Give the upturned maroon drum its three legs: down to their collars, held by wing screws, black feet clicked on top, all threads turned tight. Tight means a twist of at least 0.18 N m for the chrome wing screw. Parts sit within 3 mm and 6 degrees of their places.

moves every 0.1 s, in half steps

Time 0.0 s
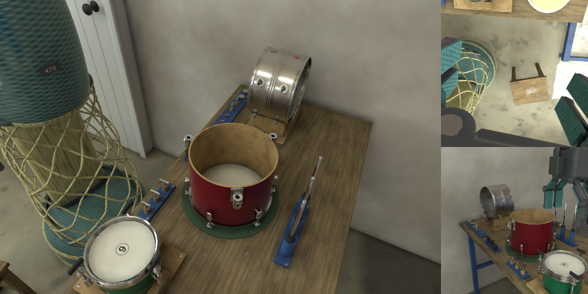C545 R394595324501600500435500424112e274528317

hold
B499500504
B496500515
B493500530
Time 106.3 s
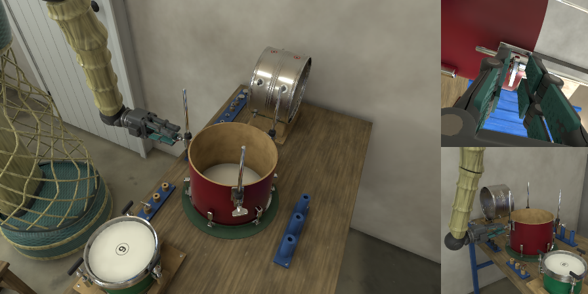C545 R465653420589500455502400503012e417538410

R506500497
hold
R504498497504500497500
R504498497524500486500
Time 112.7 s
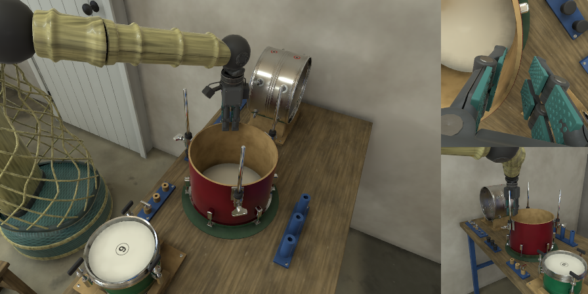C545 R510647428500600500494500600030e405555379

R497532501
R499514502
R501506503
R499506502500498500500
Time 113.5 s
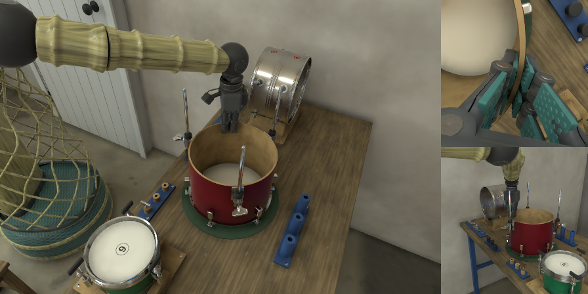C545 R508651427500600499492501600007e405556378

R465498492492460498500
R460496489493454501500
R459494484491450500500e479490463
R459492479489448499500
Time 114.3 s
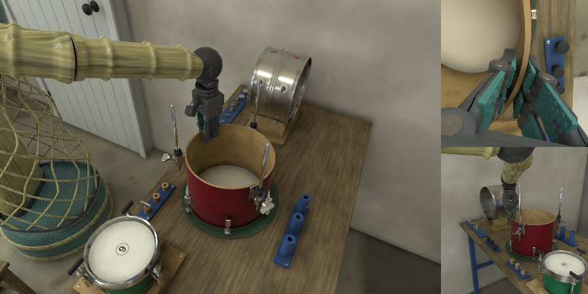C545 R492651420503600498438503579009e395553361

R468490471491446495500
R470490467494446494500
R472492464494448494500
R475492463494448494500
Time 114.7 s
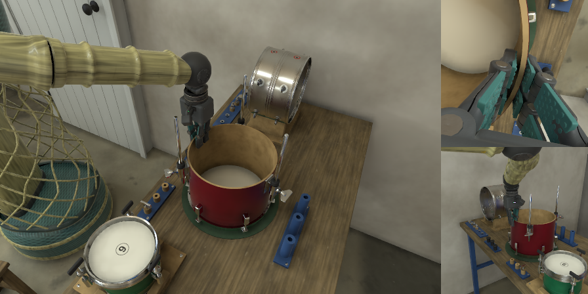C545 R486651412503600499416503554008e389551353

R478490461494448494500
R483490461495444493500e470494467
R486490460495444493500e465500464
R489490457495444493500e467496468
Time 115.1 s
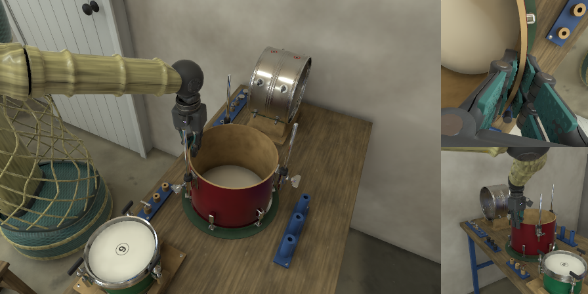C545 R482651403504600500403503526008e383551347

R495490456496444491500
R499490456498446492500
R501488457498446492500
R504490456498446492500
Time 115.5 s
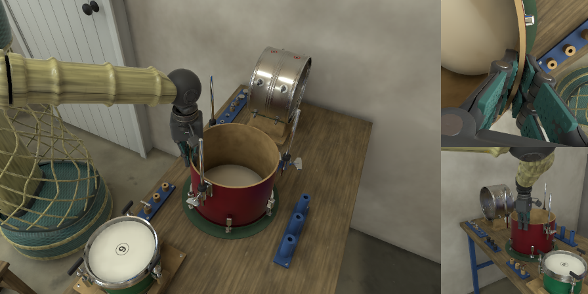C545 R481651393503600501400503492007e378551343

R508490456499448490500
R510488457500448491500
R516490459500448491500
R518490460500452491500
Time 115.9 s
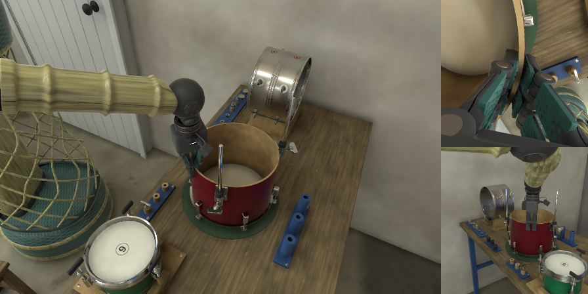C545 R484650384503600502408503461007e377551341

R521492462500448491500
R522494464502450492500
R521494470503458490500
R517494477503464490500
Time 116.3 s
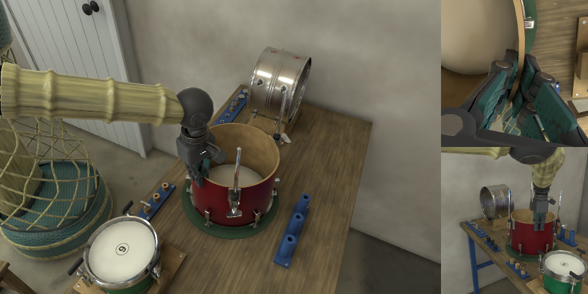C545 R488651376502600503423504437007e378552342

R513494484502470492500
R509496491504480493500
R505496496505488491500
hold
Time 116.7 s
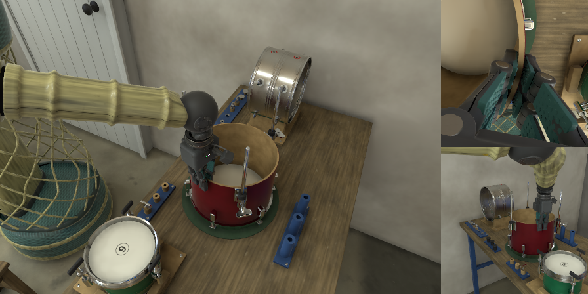C545 R490650373502600503431503427007e379553344

hold
R499494502506494494525
hold
R499494502
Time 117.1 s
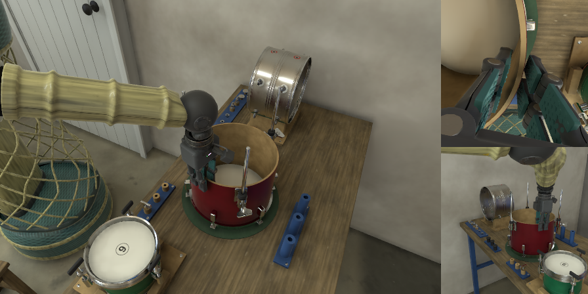C545 R490650373503600504433505426030e379552343

R499494502502498497500e489506491
R499480502
R497466501
R487452499
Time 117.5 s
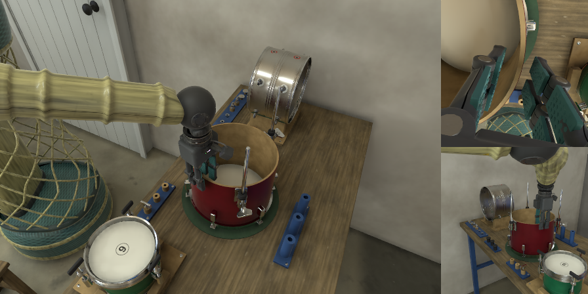C545 R490646373505600505433507426032e377552341

R469450499500496500496
R442462497498492503500
R417482497495490504500
R405514507493490505500
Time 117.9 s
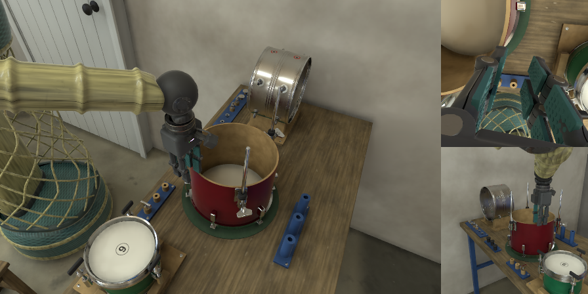C545 R478638373503600503437504422028e368546333

R404546515490490506500
R412572522487488507500e470520481
R423586523488488505500
R428588519494486503500
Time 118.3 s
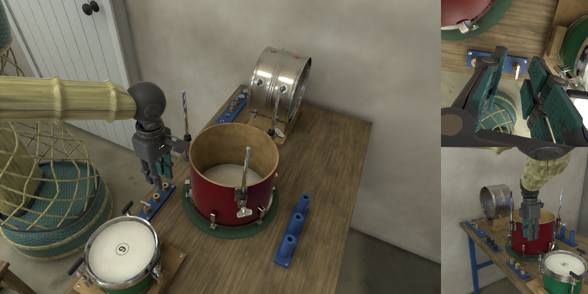C545 R459652376500600494444495417028e360550328

R433578513502484501500
R446558507509486500500
R464532503512490500500
R483514502508494502500
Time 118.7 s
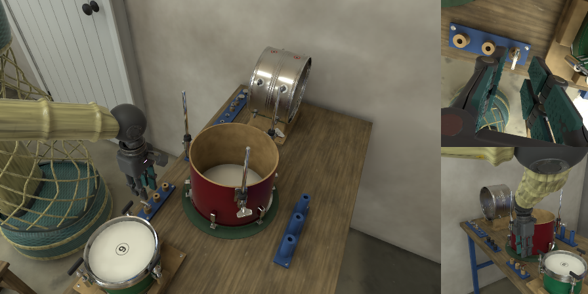C545 R448665378501600498453499412028e355553325

R495502502
hold
hold
R500508500500500500496
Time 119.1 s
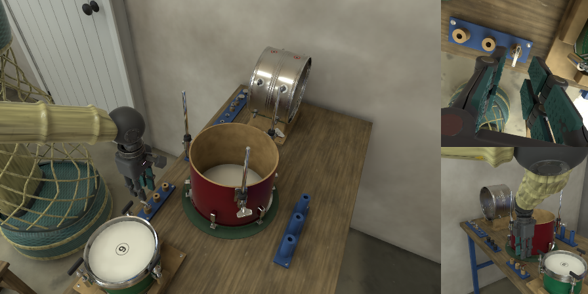C545 R447666378500600500454500411028e354553325

R500518500
R498534499
R498546499501498498494
R498550499
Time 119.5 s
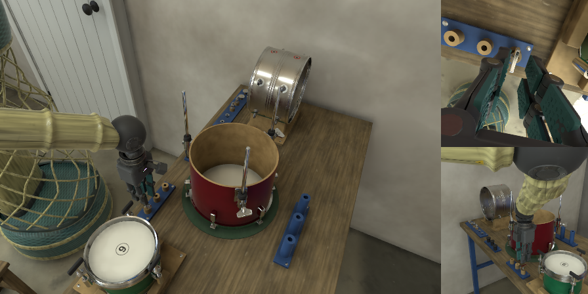C545 R447673377500600500454500411018e356556326

R498544499e510524508
R499534502e506520506
R499522502
R500508500
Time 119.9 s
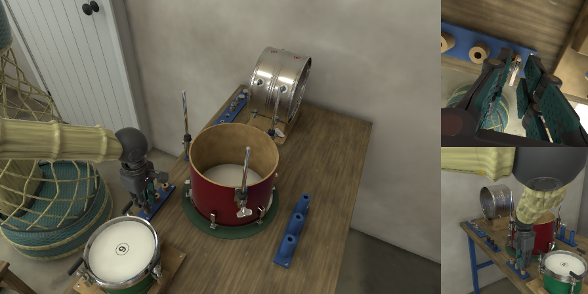C545 R447681377500600500454501411018e358560328

R499502502498500499497
hold
R499500502500500500482
hold
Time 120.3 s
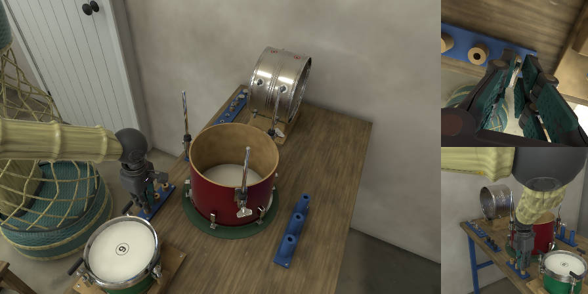C545 R447681377501600500454500411005e358560328

R500500500
hold
hold
hold
R499490502
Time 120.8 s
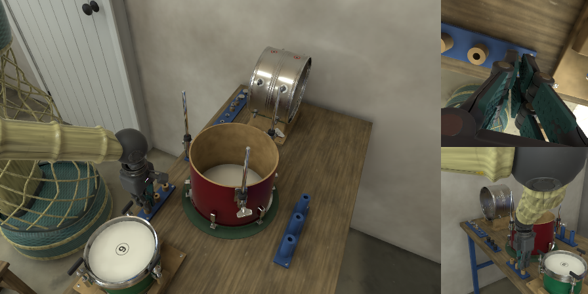C545 R447681377500600500454500411005e358560328

R499480502
R502462505494500499500
R503450511486498497500
R504448525473496492500
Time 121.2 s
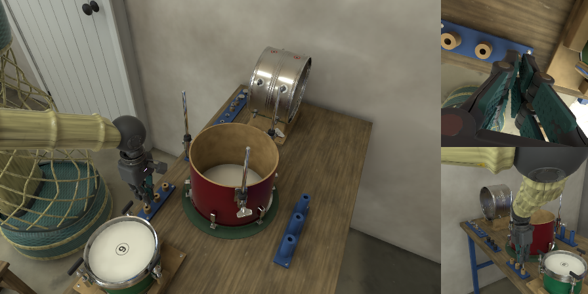C545 R447673378503600493455495411005e357556327

R506454542459494484500e531480517
R508458559450492475500e550492533
R509462569445492467500
R508464573445490458500
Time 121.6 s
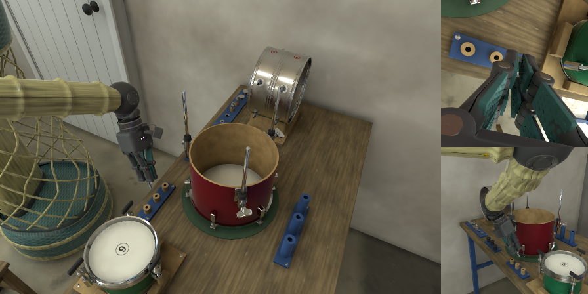C545 R449664391525588458456472415005e367553333

R508464576447484452500
R510462577451480448500e571520562
R514462574455476445500e567526565
R520464571460470444500e561524564
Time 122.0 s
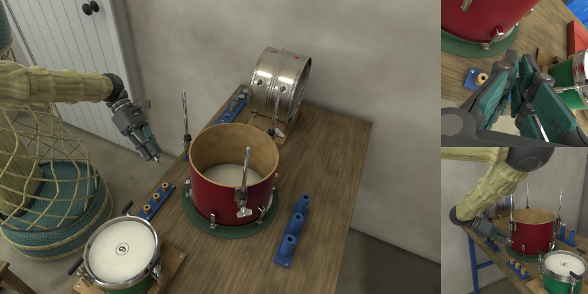C545 R452656407561552441456460419005e382556346

R528466568463464443500e554522560
R534468562467460445500
R532470557470462447500
R524478543479472459500
